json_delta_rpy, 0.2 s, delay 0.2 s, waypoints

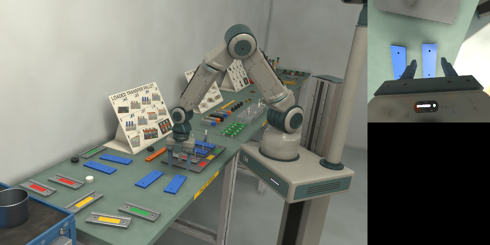R 445 -135 70, -1 -1 -100, -81 59 0, 64. Base. Camera 944 1000 691, -38 -86 -33, -92 39 7

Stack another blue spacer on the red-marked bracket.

{"arm": {"position": {"x": 10.8, "y": 16.8, "z": -23.7}, "rotation": {"roll": 0.5, "pitch": -0.4, "yaw": -5.4}}, "base": {"forward": -0.1, "left": 0.0, "turn_left": 0.0}}
